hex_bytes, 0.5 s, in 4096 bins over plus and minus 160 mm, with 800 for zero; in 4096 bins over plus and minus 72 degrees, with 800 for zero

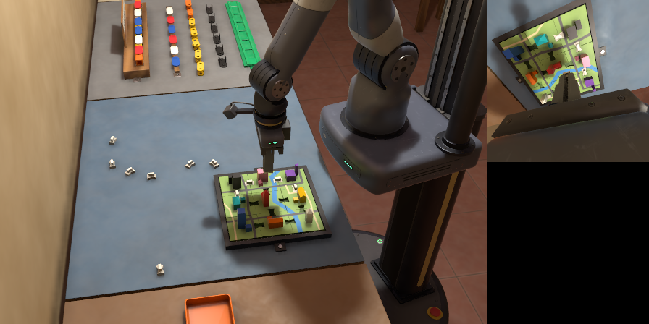R 51 815 957, 0 100 0, -11 0 99, 5. Base. Camera 1768, 0 64 76, 100 1 0

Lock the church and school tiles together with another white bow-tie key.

6696B2A4E7F88067C1FFF800800800
